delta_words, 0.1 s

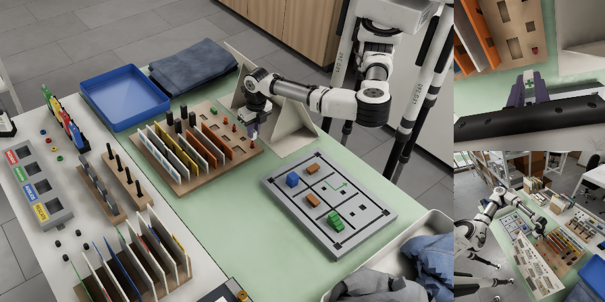R 93 1017 1086, -1 100 0, 80 0 60, 17. Base. Camera 1138, 0 71 70, 100 0 0

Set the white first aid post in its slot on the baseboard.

R right 34 up 4 near 47 cw 1 close 17
